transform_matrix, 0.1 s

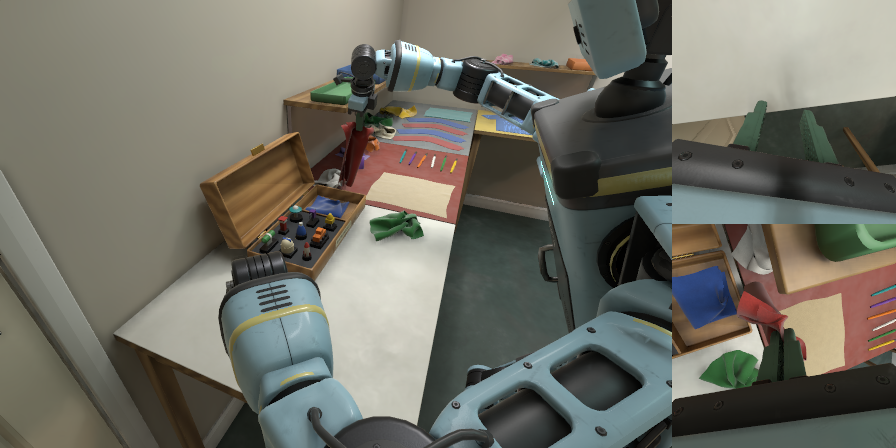R 623 -449 1059, 10 -33 -94, -1 -94 33, 3. L 514 296 847, 0 1 -100, -93 36 0, 40. Base. Camera 295 573 1374, 31 -78 -55, -92 -38 3
right matrix: 0.995 -0.007 0.097 0.623 0.025 -0.944 -0.330 -0.449 0.093 0.331 -0.939 1.059; gripper: 0.003
left matrix: -0.359 -0.933 -0.002 0.514 -0.933 0.359 0.006 0.296 -0.005 0.004 -1.000 0.847; gripper: 0.040
base: 0.000 0.000 0.000

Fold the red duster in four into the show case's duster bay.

right matrix: 0.995 -0.008 0.100 0.620 0.012 -0.979 -0.202 -0.456 0.099 0.203 -0.974 1.059; gripper: 0.005
left matrix: -0.359 -0.933 -0.001 0.514 -0.933 0.359 0.006 0.296 -0.005 0.004 -1.000 0.847
